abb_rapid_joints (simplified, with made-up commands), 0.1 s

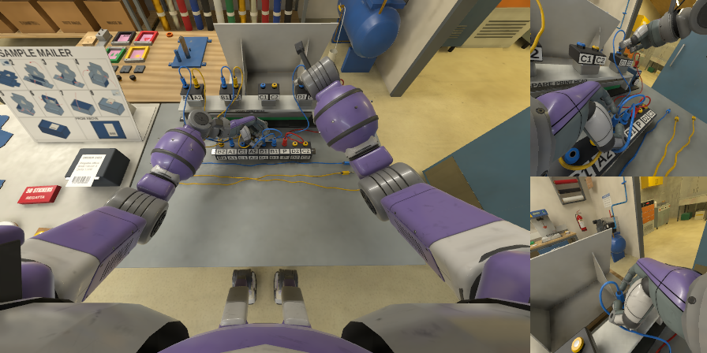R joints 56 13 -31 81 -7 -64 102, 688 -124 173, 58 41 -70, 59 -81 1, 10, tips 17 29 106, 17 65 108, 6 43 74, -10 40 66. L joints 47 15 -26 66 85 -60 -12, 511 -1 64, -35 -73 -59, -89 45 -3, 11, tips 17 -29 106, 17 -65 108, 6 -43 74, -10 -41 66. Torso joints 488. Base. Head 0 63. Camera 119 0 559, 45 0 -89, 0 -100 0
T_ROB_R: MoveAbsJ [56.3,13.3,-31.0,81.2,-6.6,-64.1,101.6], v10, fine, tool0;
T_ROB_R: g_MoveTo 10.3;
T_ROB_R: Set_thumb [17.3,28.8,106.3];
T_ROB_R: Set_index [17.5,64.8,108.3];
T_ROB_R: Set_middle [6.3,43.4,73.8];
T_ROB_R: Set_ring [-9.9,40.3,66.2];
T_ROB_L: MoveAbsJ [46.8,15.2,-25.6,65.9,84.6,-59.8,-11.8], v10, fine, tool0;
T_ROB_L: g_MoveTo 10.6;
T_ROB_L: Set_thumb [17.2,-28.7,106.4];
T_ROB_L: Set_index [17.5,-65.2,107.5];
T_ROB_L: Set_middle [6.4,-43.4,74.3];
T_ROB_L: Set_ring [-10.2,-40.5,66.3];
Set_torso [487.8];
Set_base [0.0,0.0,0.0];
Set_head [0.1,63.0];

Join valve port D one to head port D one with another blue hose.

T_ROB_R: MoveAbsJ [56.6,13.3,-29.8,83.1,-6.1,-65.3,101.7], v150, fine, tool0;
T_ROB_R: g_MoveTo 3.7;
T_ROB_R: Set_thumb [17.3,33.2,106.3];
T_ROB_R: Set_index [18.3,59.7,108.2];
T_ROB_R: Set_middle [6.3,44.1,73.3];
T_ROB_R: Set_ring [-9.8,40.3,66.3];
T_ROB_L: MoveAbsJ [48.0,17.9,-29.2,73.7,76.9,-59.4,-2.2], v400, fine, tool0;
T_ROB_L: g_MoveTo 5.3;
T_ROB_L: Set_thumb [17.2,-32.2,106.3];
T_ROB_L: Set_index [17.5,-61.1,107.5];
T_ROB_L: Set_middle [6.4,-43.3,73.9];
T_ROB_L: Set_ring [-10.2,-40.3,66.7];
Set_head [0.2,62.8];
